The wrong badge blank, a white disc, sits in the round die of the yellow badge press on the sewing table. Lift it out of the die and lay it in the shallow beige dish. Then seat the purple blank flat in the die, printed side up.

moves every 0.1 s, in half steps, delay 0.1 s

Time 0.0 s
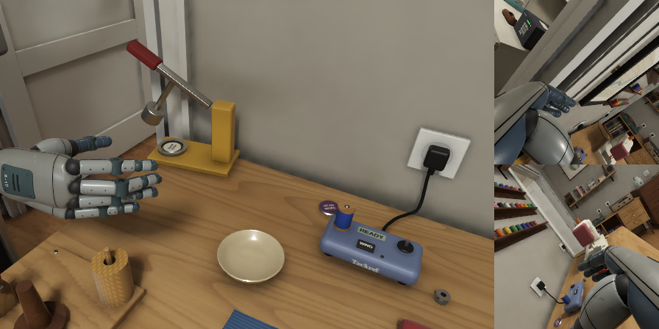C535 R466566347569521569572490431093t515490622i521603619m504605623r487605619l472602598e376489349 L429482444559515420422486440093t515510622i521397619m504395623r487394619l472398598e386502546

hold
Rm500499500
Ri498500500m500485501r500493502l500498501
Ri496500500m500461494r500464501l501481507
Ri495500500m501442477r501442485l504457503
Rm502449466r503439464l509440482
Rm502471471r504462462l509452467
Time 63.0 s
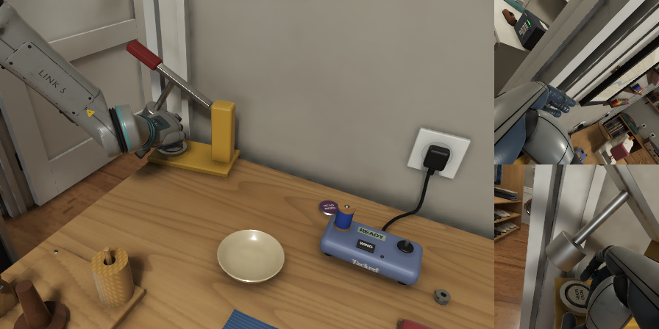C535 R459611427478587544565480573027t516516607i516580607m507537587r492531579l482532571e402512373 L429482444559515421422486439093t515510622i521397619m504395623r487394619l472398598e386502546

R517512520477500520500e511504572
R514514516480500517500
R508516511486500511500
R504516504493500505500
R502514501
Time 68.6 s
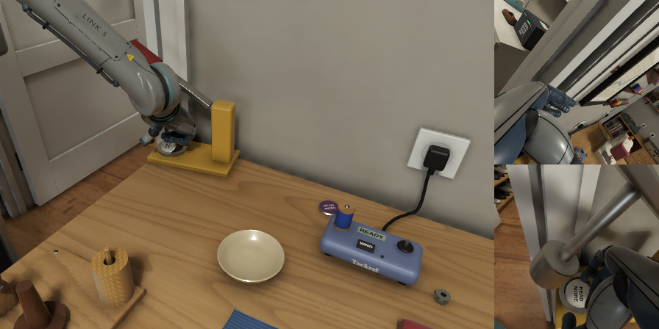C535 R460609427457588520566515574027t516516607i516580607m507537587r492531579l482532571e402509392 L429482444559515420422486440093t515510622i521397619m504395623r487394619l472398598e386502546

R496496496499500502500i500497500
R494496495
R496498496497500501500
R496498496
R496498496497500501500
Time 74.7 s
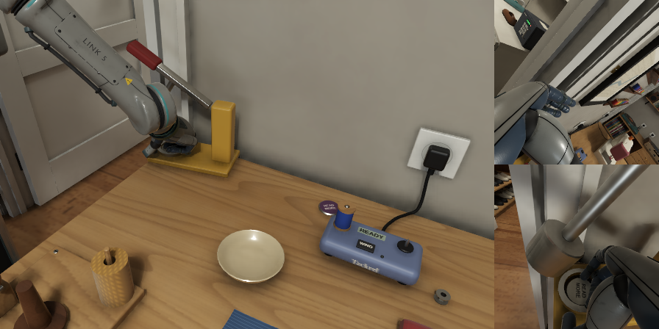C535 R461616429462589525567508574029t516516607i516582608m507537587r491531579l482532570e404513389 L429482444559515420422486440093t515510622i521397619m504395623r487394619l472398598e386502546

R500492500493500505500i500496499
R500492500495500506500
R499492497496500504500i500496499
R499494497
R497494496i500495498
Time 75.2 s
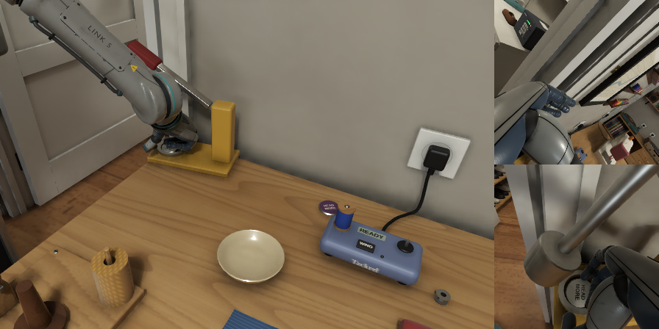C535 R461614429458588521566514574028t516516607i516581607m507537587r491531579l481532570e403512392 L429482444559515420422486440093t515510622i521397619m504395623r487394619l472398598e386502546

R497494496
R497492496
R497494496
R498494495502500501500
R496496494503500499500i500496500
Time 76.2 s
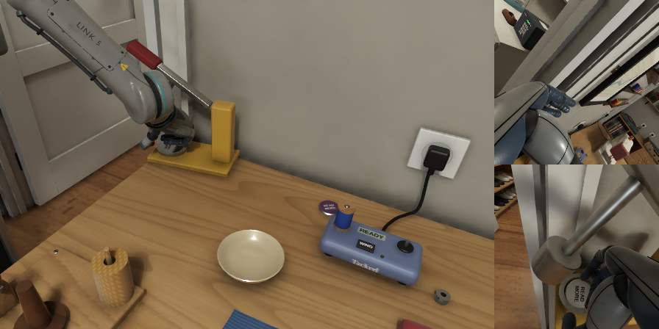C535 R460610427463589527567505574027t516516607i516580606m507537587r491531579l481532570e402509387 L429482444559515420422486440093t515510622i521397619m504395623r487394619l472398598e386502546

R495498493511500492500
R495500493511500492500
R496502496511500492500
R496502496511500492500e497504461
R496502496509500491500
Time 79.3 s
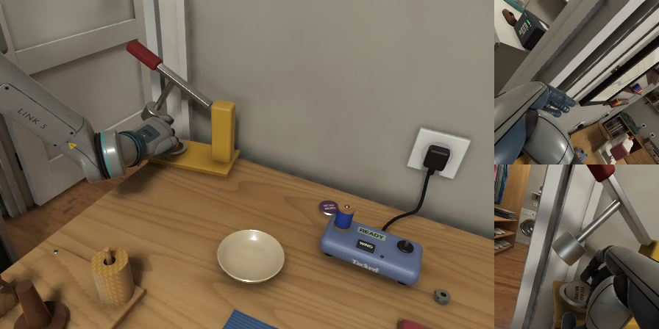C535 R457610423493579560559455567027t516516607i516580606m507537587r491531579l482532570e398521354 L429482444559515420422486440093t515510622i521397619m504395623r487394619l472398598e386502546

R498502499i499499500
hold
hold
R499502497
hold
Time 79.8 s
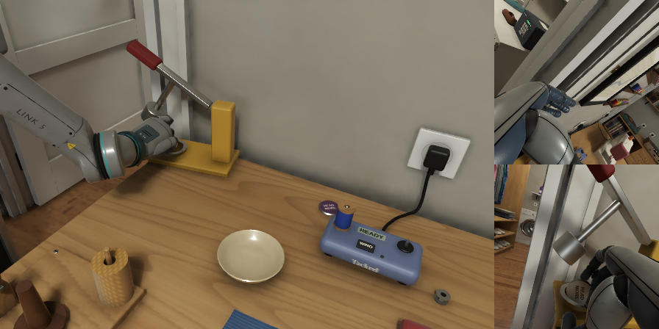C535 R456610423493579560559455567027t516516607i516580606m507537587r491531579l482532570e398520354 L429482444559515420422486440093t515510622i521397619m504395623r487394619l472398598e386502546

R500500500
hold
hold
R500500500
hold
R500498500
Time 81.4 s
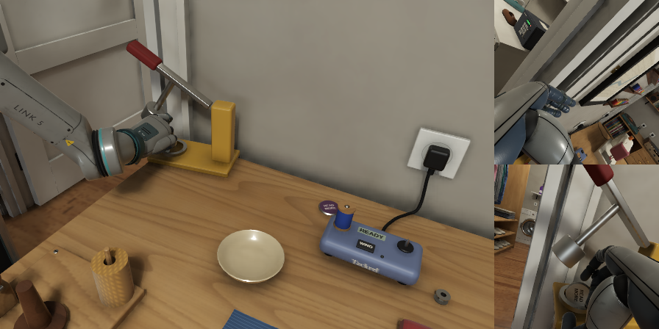C535 R456609423493580560559455567027t516516607i516580607m507537587r491531579l481532570e397519354 L429482444559515420422486440093t515510622i521397619m504395623r487394619l472398598e386502546

R519492516480502517500t501511497i501488499
R522494520476502522500t501511497
R522500518476504522500t501508498i501494499
R521504512476506522500t500501499i500497499
R518510509477504520500t500501500
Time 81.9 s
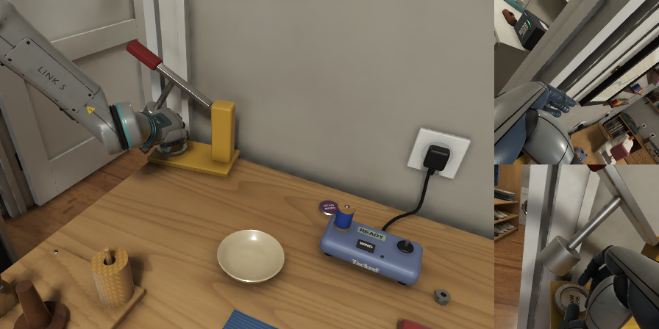C535 R461609426480587545567479571011t517527604i517569605m507537587r491531579l482532570e401510372 L429482444559515421422486439093t515510622i521397619m504395623r487394619l472398598e386502546

R511512505480504517500i500498500
R506514501485504513500t500500499i500497499m500499500r500500499
R503512499t500503499i501494498m500498497r501499497l501500498
R500510500497500501500t500501500i500500501m499500500r500500499l501500501
Ri500502501
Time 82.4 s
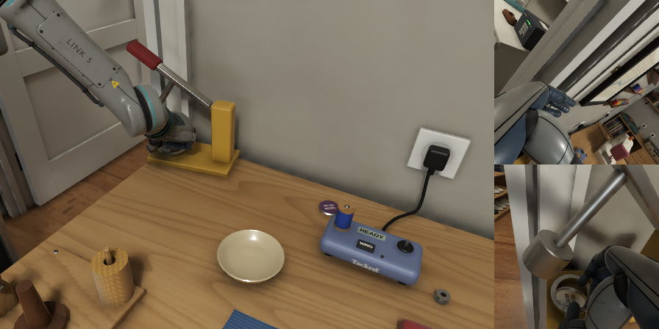C535 R462612427470589534571496571006t517528603i518564604m507535585r491531577l482532569e403511382 L429482444559515420422486440093t515510622i521397619m504395623r487394619l472398598e386502546

Rm500501502
Rl500501501
hold
Rt500505500i500495499
hold
Ri500495499
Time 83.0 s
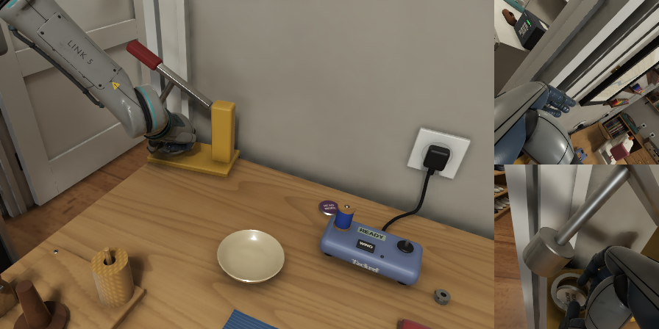C535 R462612426470589534570496571005t517531604i518565605m507536587r491531578l482532570e403511382 L429482444559515420422486440093t515510622i521397619m504395623r487394619l472398598e386502546

Ri501495499
Ri501495499
Rt501501500i501496499
Rt500503500i500496499
Rt500504500i500496499
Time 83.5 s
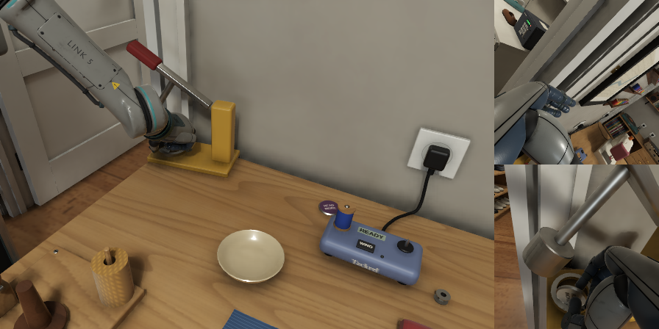C535 R462612426470589534570496571000t518534604i519558604m507536587r491531578l482532570e403511382 L429482444559515420422486440093t515510622i521397619m504395623r487394619l472398598e386502546

Rt500504500i501496499
Rt500504500i500497499
Rt500500499i500499500
Rt500502498i500498499m500499498r500499498l501500499
Rt501504496i501495497m500498496r501499496l502499496
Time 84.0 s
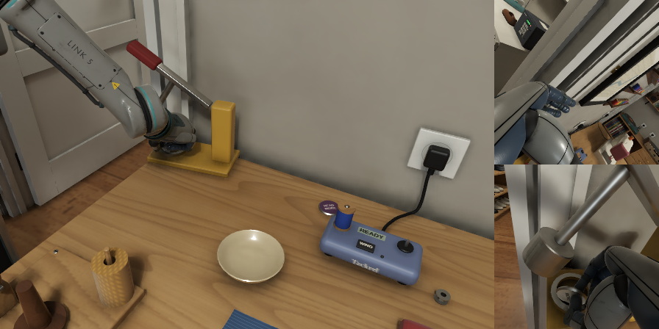C535 R462612426470589534570496571000t517537604i519555603m507536587r491531578l482532570e403511382 L429482444559515420422486440093t515510622i521397619m504395623r487394619l472398598e386502546

Rm500498496
Rt501505498i501495497m500498496r500499496l502499496
Ri501495497m500498496r500499496l501499496
Rm500498496r500499496l501499496
Rm500499496r500499496l501499496
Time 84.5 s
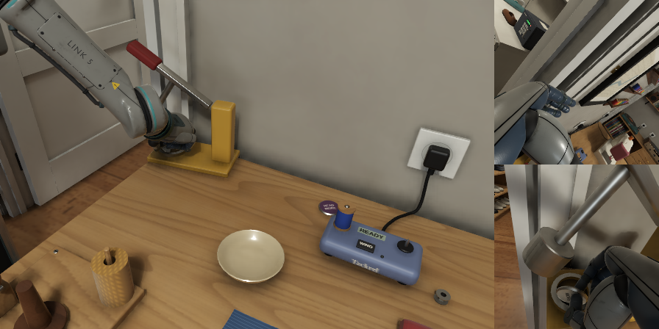C535 R462612426470589534570496571000t518538604i520554602m507533581r492530573l483531564e403511382 L429482444559515420422486440093t515510622i521397619m504395623r487394619l472398598e386502546

Rm500499496r500499496l501500496
Rt501505497m500499496r500499496
R500496500m500499496r500499496l500500498
R499488497m500499496r500499496l500500498e496492494
R498472486498500499500e489476490
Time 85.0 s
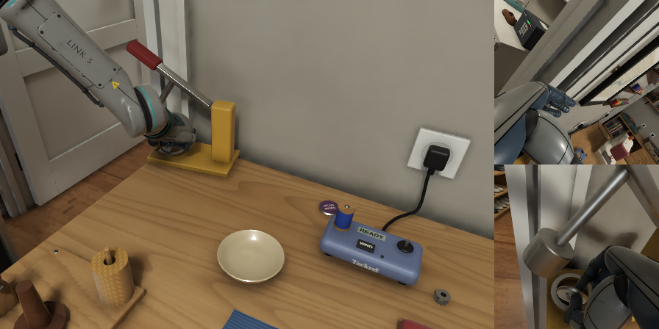C535 R462611426470589534571496571000t518538604i520554602m507532574r492528567l483530558e403510381 L429482444559515420422486440093t515510622i521397619m504395623r487394619l472398598e386502546

R497456470493502496500m500500497r500500497l500501499e482458491
R494454444488502492500
R493460419483504489500
R504470406478504487500m500501498r500501498
R518476406476502486500e478468489
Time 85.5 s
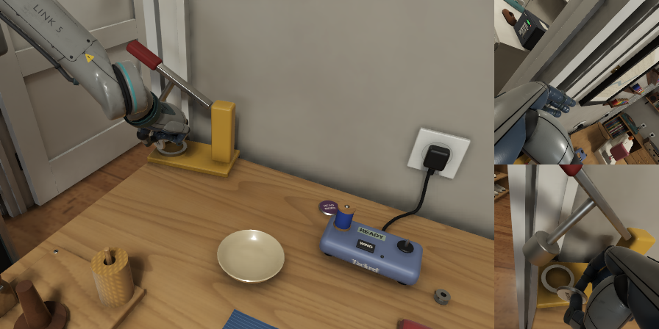C535 R462601409479595523572499569000t518538604i520554602m507532571r492528565l483531557e396497377 L429482444559515420421486440093t515510622i521397619m504395623r487394619l472398598e386502546

R529482410471500486500e486480497
R539486412468502484500e492488507
R545488418468502484500
R548490421468500484500
R552496423466500483500
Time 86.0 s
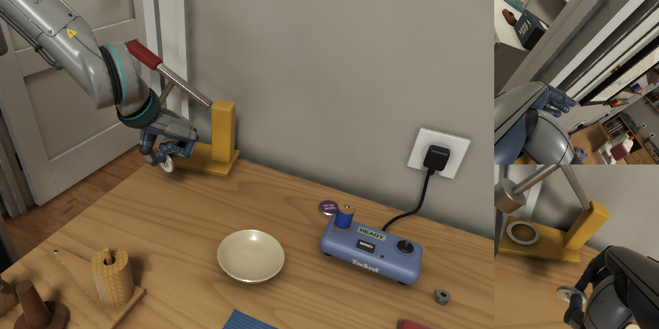C535 R473597384494600495574508567000t518538604i520554602m507532570r492529565l483531557e394495379 L429482444559515420422486440093t515510622i521397619m504395623r487394619l472398598e385502546

R556498423466500483500
R557502426468500484500
R561508427466500483500e521534502
R564516429468498484500
R568524431467498486500
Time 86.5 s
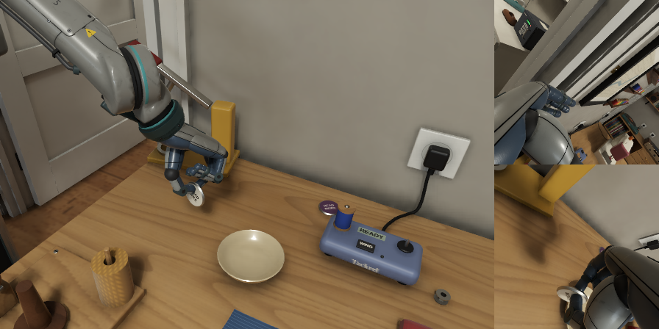C535 R490598362508593465575517564000t518538604i520554602m507532570r492529565l483531557e400503381 L429482444559515420422486439093t515510622i521397619m504395623r487394619l472398598e385502546

R570532436469498487500
R570536443470498488500
R554532458478498491500
R536524478485498495500
R518512491
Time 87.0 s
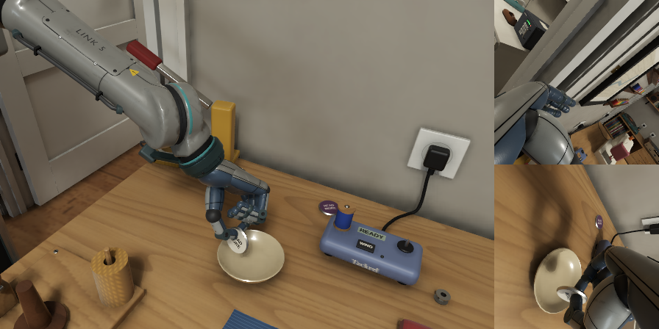C535 R506605347516582445576526560000t518538604i520554602m507532570r492529565l483531557e406524381 L429482444559515420422486439093t515510622i521397619m504395623r487394619l472398598e385502546

hold
hold
hold
R501516503
R501530503
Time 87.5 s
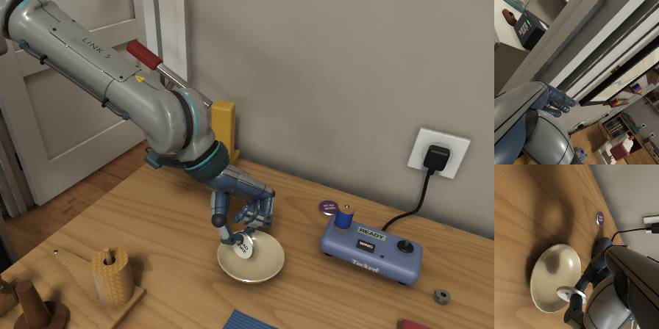C535 R506607347517581444576526560000t518538604i520554602m507532570r492529565l483531557e407527381 L429482444559515420422486440093t515510622i521397619m504395623r487394619l472398598e386502546

R501534503
R502526501
R499520502
R500510500
R500506500
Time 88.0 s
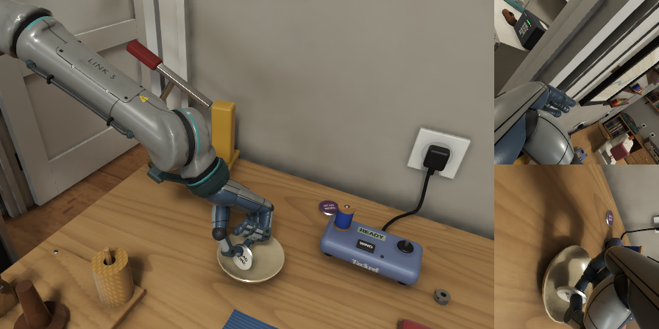C535 R507613348516581444576526560000t518538604i520554602m507532570r492529565l483531557e407532380 L429482444559515420422486440093t515510622i521397619m504395623r487394619l472398598e386502546

hold
hold
hold
Rt500503499i500498499
R500502500t500500499i500500501r500500501
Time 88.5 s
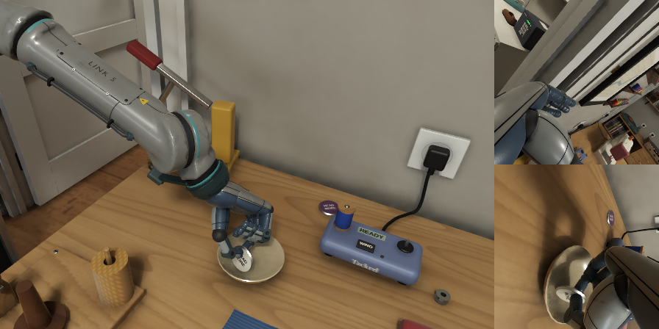C535 R507614347517581444576526560000t518538604i520554602m507532570r492529565l483531557e407532380 L429482444559515420422486440093t515510622i521397619m504395623r487394619l472398598e386502546

Rt500497501i500502501r500500501
R498504499t500496500i499504501r500500499
R498506499t499490500i498512502m500500503r500500503l500500502
R500506500t499489499i498516502m500499507r499501505l499501505
R500504500i499511501m500502508r499501506l499500506
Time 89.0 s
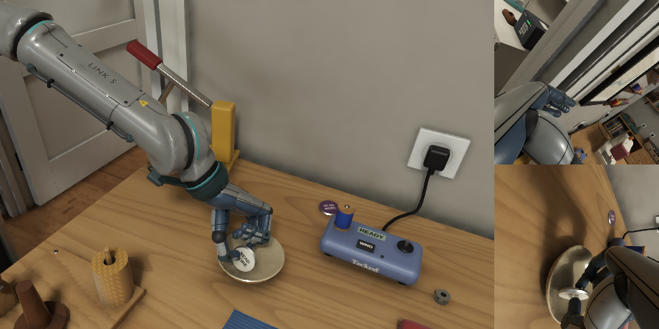C535 R506615347517581444576526560005t517529604i518565605m507532573r492529568l483531559e407533380 L429482444559515420422486440093t515510622i521397619m504395623r487394619l472398598e386502546

R500504500t500496500i499505500m500502509l500501509
R500504500m499503509r500501503l500500506
R500504500m499503508r500501503l500501504
R502504501m500501504r500501503
R503502504m500501503r500501503l500501502
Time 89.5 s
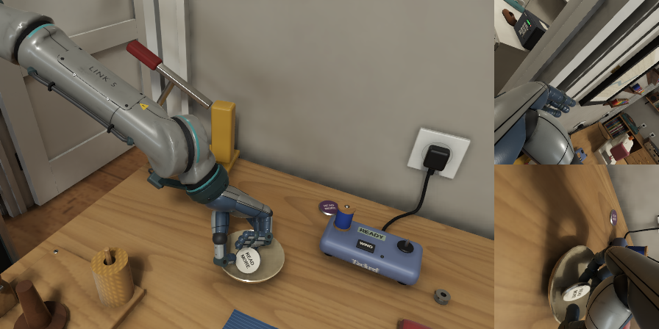C535 R506616347516581444576526560013t517525604i517570605m506536585r492531575l482532567e407534380 L429482444559515420422486440093t515510622i521397619m504395623r487394619l472398598e386502546

R504502504r500501503l500501502
R505500507l500500503
R507500508
R507500508
R507500508
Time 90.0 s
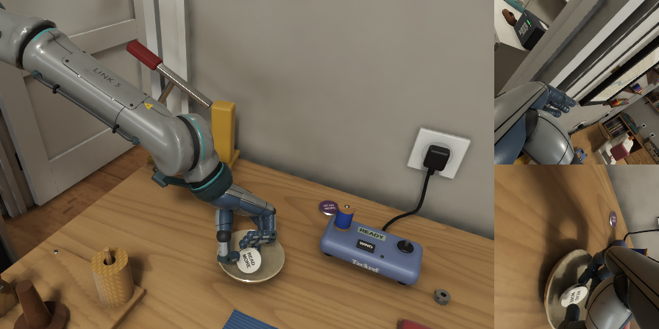C535 R508616349516581444576526560013t517525604i517570605m506536587r492532578l482532570e407537380 L429482444559515420422486440093t515510622i521397619m504395623r487394619l472398598e386502546

R507496508
R507494508
R505490507
R505478507
R507464508
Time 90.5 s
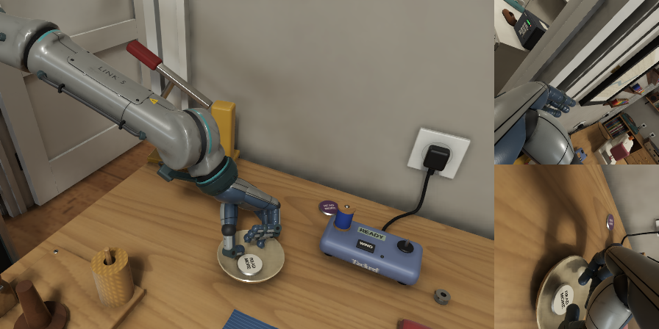C535 R510613351517581444576526560013t517525604i517570605m506536587r492532578l482532570e407537381 L429482444559515420422486440093t515510622i521397619m504395623r487394619l472398598e386502546

R510448512
R512440512
R507460508
R502486501
hold
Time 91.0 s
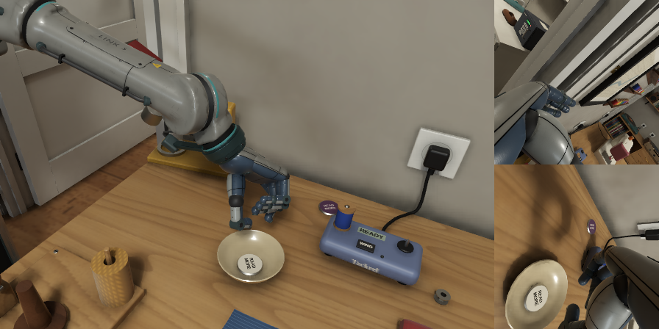C535 R512602354517581444576526560013t517525604i517570605m506536587r492532578l482532570e407532383 L429482444559515420422486440093t515510622i521397619m504395623r487394619l472398598e386502546

hold
hold
Rt513507503i500506503m499504506r500500501
Rt536523501i498532507m498525528r498507516l500501505
Rt547542491i503554498m497572534r494545539l492521527
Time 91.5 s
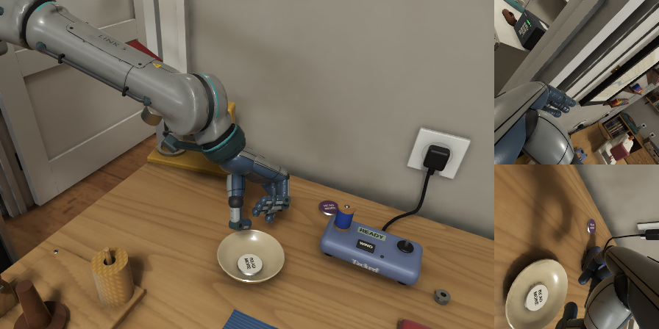C535 R512603353517581444576526560014t532532607i516580610m505542597r491533582l482532571e407532383 L429482444559515420422486440093t515510622i521397619m504395623r487394619l472398598e386502546

Rt537555477i508557486m499597511r492584530l482558530
Rt509556470i510538481m500586483r494594501l476578508
Rt491540475i507515489l485563488
Ri503506494l496532483
Rt492507497m500506494r499509492
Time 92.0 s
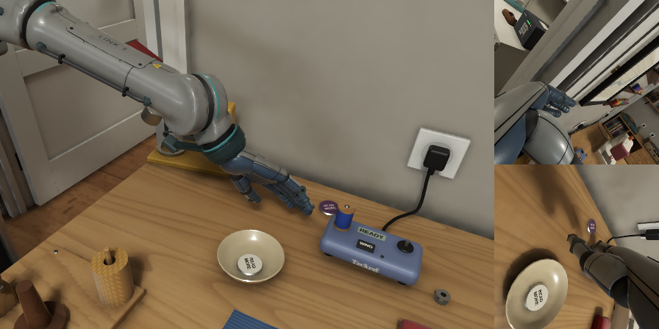C535 R512603353517581444576526560026t561601575i526638595m504647600r483634601l460614588e407532383 L429482444559515420422486440093t515510622i521397619m504395623r487394619l472398598e386502546

R499500502t494503501i501502497r499507492l501506494
R499504511508504497500t496501501
R498508521515510496500t498501500
R495512529521514495500m500501499
R495514533524516492500m501500500
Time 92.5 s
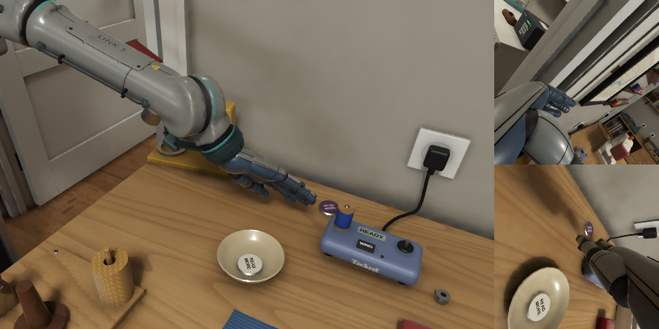C535 R511604358516586451581518557026t556604575i527640592m504650597r482641593l461620582e407530384 L429482444559515420422486440093t515510622i521397619m504395623r487394619l472398598e386502546

R495516533526516493500
R495516533526516493500m500499500
R495516533526516493500
R495514533526516493500
R495516533526516493500
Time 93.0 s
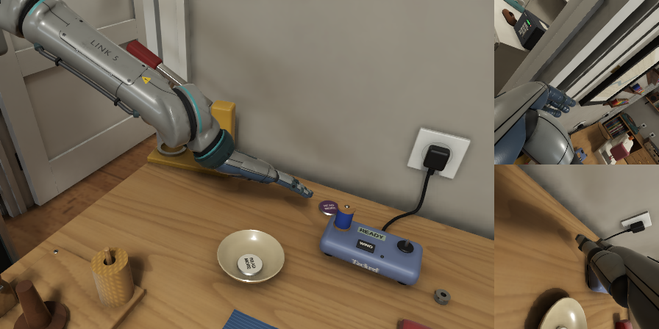C535 R510609368516594471589499545026t556604575i527640592m504649597r482641593l461620582e407525385 L429482444559515420422486440093t515510622i521397619m504395623r487394619l472398598e386502546

R494516535526516493500m500500501e498486481
R492518534526516493500e496486467
R495516533527516491500m500501500e494490462
R495518533527516491500e494500453
R492522534528516494500e494514435
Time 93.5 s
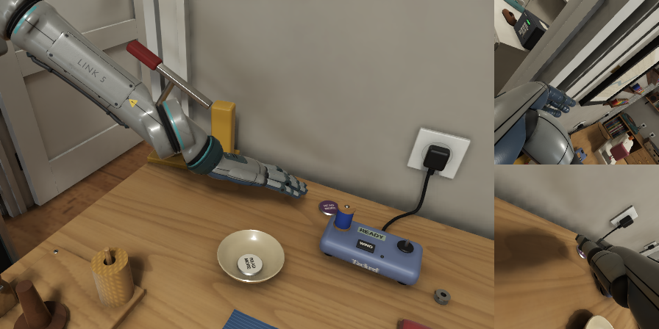C535 R508614378521597492594482528026t556604575i527640592m504650597r482641593l461620582e406523376 L429482444559515420422486440093t515510622i521397619m504395623r487394619l472398598e386502546

R491522536527516495500
R492516534525516495500e481552403
R496512527521512493500e476560417
R502502514514508494500e481548448
R500500509508504497500e492528476
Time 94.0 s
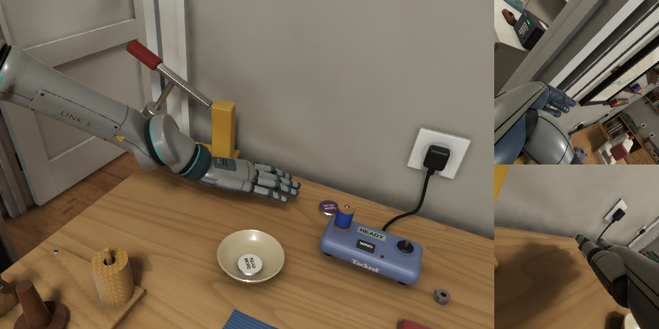C535 R507618386526596509596473511026t556604575i527640592m504650597r482641593l461620582e401534356 L429482444559515420421486440093t515510622i521397619m504395623r487394619l472398598e386502546

Re497510492
R501500503
hold
R500500500
hold
L500502500
